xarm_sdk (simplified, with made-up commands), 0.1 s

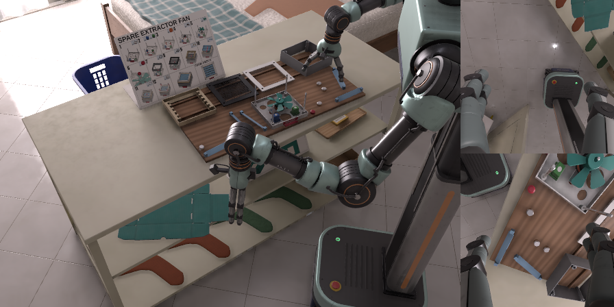R 321 -380 167, 9 -1 -100, 97 -25 9, 126, tips 0 -75 145, 12 74 147, -12 73 147. L 513 318 192, 0 0 -100, 0 -100 0, 126, tips 0 75 145, 12 -74 147, -12 -74 147. Base. Camera 354 1119 1214, 16 -68 -71, -98 -21 -2
right.set_servo_cartesian([321.1, -379.5, 167.2, 175.1, -0.8, 75.7])
right.set_gripper_position(850)
right.move_thumb(0.0, -75.1, 145.3)
right.move_index(11.5, 74.1, 146.8)
right.move_middle(-11.5, 73.3, 146.8)
left.set_servo_cartesian([512.8, 317.6, 192.4, 180.0, 0.1, 0.0])
left.set_gripper_position(850)
left.move_thumb(0.0, 75.1, 145.4)
left.move_index(11.5, -74.1, 146.5)
left.move_middle(-11.5, -74.1, 146.5)
base.move(0.0, 0.0, 0.0)

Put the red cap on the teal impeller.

right.set_servo_cartesian([322.3, -373.8, 166.0, 175.2, -0.9, 80.7])
right.move_thumb(0.0, -75.8, 145.3)
right.move_index(11.5, 73.6, 146.7)
right.move_middle(-11.5, 73.7, 146.6)
left.set_servo_cartesian([511.7, 317.3, 192.9, 180.0, 0.2, 0.0])
